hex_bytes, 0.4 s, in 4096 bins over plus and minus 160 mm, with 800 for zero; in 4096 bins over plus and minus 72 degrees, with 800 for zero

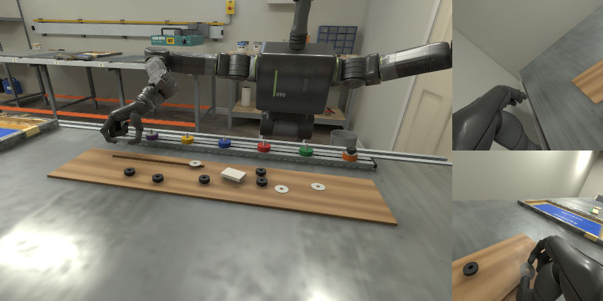R -287 300 664, -4 88 -47, -94 -19 -27, 14, tips 17 26 107, 17 65 108, 6 44 65, -10 41 58, -22 41 53. L 562 3 581, 0 100 0, 20 0 98, 96, tips 15 12 123, 21 -106 124, 4 -106 125, -13 -107 122, -28 -104 102. Base. Camera 337, 1 42 91, 100 -2 0

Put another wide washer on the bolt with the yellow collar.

82259A61C85B731803E31800800800800800800800800800800800800800800800800800800800800800000800800800800800800800800800800800800800800800800800800
